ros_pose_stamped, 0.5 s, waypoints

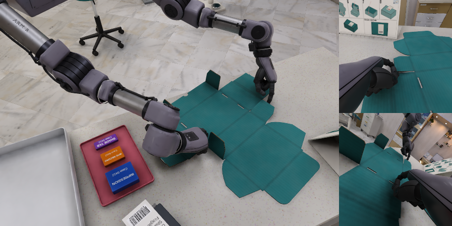R 609 -18 761, 1 13 -99, 28 95 13, 0, tips 33 78 95, 27 111 120, 5 41 64, -11 37 59, -27 36 55. L 650 310 780, -22 -48 -85, -97 -1 26, 0, tips 32 -78 94, 27 -112 120, 5 -40 64, -11 -37 59, -27 -36 55. Base. Camera 884 -402 1487, -45 48 -75, 77 64 -6
right_pose: {position: {x: 0.6090, y: -0.0178, z: 0.7606}, orientation: {x: -0.141, y: -0.988, z: -0.064, w: 0.005}}
right_gripper: {position: 0.0000}
right_thumb: {thumb_x: 0.0326, thumb_y: 0.0784, thumb_z: 0.0946}
right_index: {index_x: 0.0266, index_y: 0.1113, index_z: 0.1203}
right_middle: {middle_x: 0.0050, middle_y: 0.0406, middle_z: 0.0637}
right_ring: {ring_x: -0.0112, ring_y: 0.0374, ring_z: 0.0589}
right_little: {little_x: -0.0268, little_y: 0.0362, little_z: 0.0546}
left_pose: {position: {x: 0.6505, y: 0.3103, z: 0.7804}, orientation: {x: 0.706, y: -0.652, z: 0.084, w: 0.263}}
left_gripper: {position: 0.0000}
left_thumb: {thumb_x: 0.0324, thumb_y: -0.0782, thumb_z: 0.0943}
left_index: {index_x: 0.0267, index_y: -0.1122, index_z: 0.1203}
left_middle: {middle_x: 0.0050, middle_y: -0.0404, middle_z: 0.0640}
left_ring: {ring_x: -0.0112, ring_y: -0.0375, ring_z: 0.0588}
left_little: {little_x: -0.0268, little_y: -0.0362, little_z: 0.0546}
base: {forward: 0.0000, left: 0.0000, turn_left: 0.000}

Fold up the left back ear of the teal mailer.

right_pose: {position: {x: 0.6070, y: -0.0194, z: 0.7544}, orientation: {x: -0.145, y: -0.988, z: -0.049, w: 0.007}}
right_thumb: {thumb_x: 0.0328, thumb_y: 0.0783, thumb_z: 0.0944}
right_index: {index_x: 0.0256, index_y: 0.1049, index_z: 0.1235}
right_middle: {middle_x: 0.0050, middle_y: 0.0406, middle_z: 0.0636}
right_ring: {ring_x: -0.0111, ring_y: 0.0373, ring_z: 0.0588}
right_little: {little_x: -0.0264, little_y: 0.0355, little_z: 0.0548}
left_pose: {position: {x: 0.6458, y: 0.3013, z: 0.7935}, orientation: {x: 0.701, y: -0.652, z: 0.084, w: 0.275}}
left_thumb: {thumb_x: 0.0327, thumb_y: -0.0782, thumb_z: 0.0947}
left_index: {index_x: 0.0267, index_y: -0.1092, index_z: 0.1212}
left_middle: {middle_x: 0.0050, middle_y: -0.0403, middle_z: 0.0648}
left_ring: {ring_x: -0.0111, ring_y: -0.0373, ring_z: 0.0589}
left_little: {little_x: -0.0264, little_y: -0.0355, little_z: 0.0548}
base: {forward: -0.0001, left: 0.0000, turn_left: 0.000}
